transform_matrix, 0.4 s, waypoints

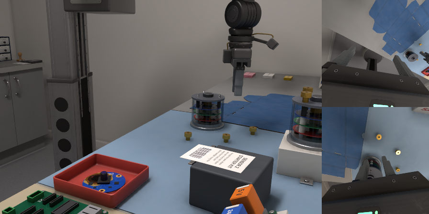R 572 -370 944, -1 0 -100, 7 -100 0, 38. L 627 90 1248, 0 0 -100, 0 -100 0, 110. Base. Camera 515 -1281 1130, -17 95 -26, 98 18 1
right matrix: 0.997 0.073 -0.006 0.572 0.073 -0.997 0.004 -0.370 -0.005 -0.004 -1.000 0.944; gripper: 0.038
left matrix: 1.000 -0.001 -0.001 0.627 -0.001 -1.000 0.000 0.090 -0.001 0.000 -1.000 1.248; gripper: 0.110
base: 0.000 0.000 0.000

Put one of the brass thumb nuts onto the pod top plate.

right matrix: 0.905 0.425 0.001 0.621 0.425 -0.905 0.003 -0.390 0.002 -0.002 -1.000 0.890
left matrix: 1.000 -0.001 -0.001 0.626 -0.001 -1.000 0.000 0.091 -0.001 0.000 -1.000 1.248
base: 0.000 0.000 0.001
